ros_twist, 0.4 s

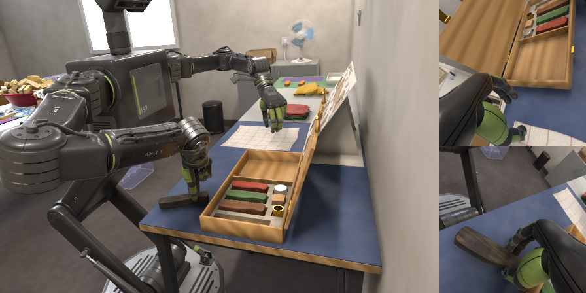R 290 -156 32, 1 -3 -100, -44 90 -3, 22, tips 15 28 124, 23 64 125, 6 64 125, -10 41 58, -21 40 53. L 425 217 99, 2 1 -100, -63 77 0, 45, tips 15 -17 124, 24 -76 125, 6 -77 125, -10 -40 66, -22 -39 59. Base. Camera 634 -781 446, -35 86 -37, 93 35 -9

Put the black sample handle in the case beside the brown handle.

right_twist: {linear: {x: 0.088, y: -0.032, z: 0.113}, angular: {x: 0.00, y: 0.00, z: -0.22}}
right_gripper: {position: 0.006}
right_thumb: {thumb_x: 0.000, thumb_y: -0.009, thumb_z: 0.003}
right_index: {index_x: 0.000, index_y: 0.005, index_z: 0.000}
right_middle: {middle_x: 0.001, middle_y: 0.005, middle_z: 0.002}
right_ring: {ring_x: -0.002, ring_y: 0.003, ring_z: -0.004}
right_little: {little_x: -0.001, little_y: 0.002, little_z: -0.002}
left_twist: {linear: {x: -0.001, y: 0.001, z: 0.000}, angular: {x: 0.00, y: 0.00, z: 0.00}}
left_gripper: {position: 0.045}
left_thumb: {thumb_x: 0.000, thumb_y: 0.000, thumb_z: 0.000}
left_index: {index_x: 0.000, index_y: 0.000, index_z: 0.000}
left_middle: {middle_x: 0.000, middle_y: 0.000, middle_z: 0.000}
left_ring: {ring_x: 0.000, ring_y: 0.000, ring_z: 0.000}
left_little: {little_x: 0.000, little_y: 0.000, little_z: 0.000}
cmd_vel: {linear: {x: 0.000, y: 0.000}, angular: {z: 0.000}}
